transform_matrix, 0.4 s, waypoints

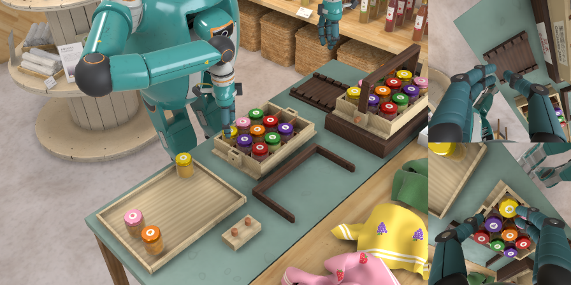R 361 -160 913, -1 3 -100, -71 70 3, 54, tips 0 -36 145, 12 35 146, -12 35 147. L 341 296 961, -1 0 -100, 87 -50 -1, 12, tips 0 15 146, 12 -14 147, -12 -14 146. Base. Camera 1131 -807 1711, -60 46 -65, 66 74 -8
right matrix: -0.703 -0.711 -0.010 0.361 -0.711 0.703 0.035 -0.160 -0.017 0.032 -0.999 0.913; gripper: 0.054; thumb: 0.000 -0.036 0.145; index: 0.012 0.035 0.146; middle: -0.012 0.035 0.147
left matrix: 0.499 0.866 -0.011 0.341 0.866 -0.499 -0.001 0.296 -0.006 -0.009 -1.000 0.961; gripper: 0.012; thumb: 0.000 0.015 0.146; index: 0.012 -0.014 0.147; middle: -0.012 -0.014 0.146
base: 0.000 0.000 0.000

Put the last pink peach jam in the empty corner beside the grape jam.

right matrix: -0.731 -0.682 -0.015 0.380 -0.682 0.731 0.031 -0.303 -0.010 0.033 -0.999 0.913; thumb: 0.000 -0.037 0.145
left matrix: 0.499 0.866 -0.010 0.340 0.866 -0.499 0.000 0.296 -0.005 -0.009 -1.000 0.961; index: 0.012 -0.013 0.147; middle: -0.012 -0.013 0.146
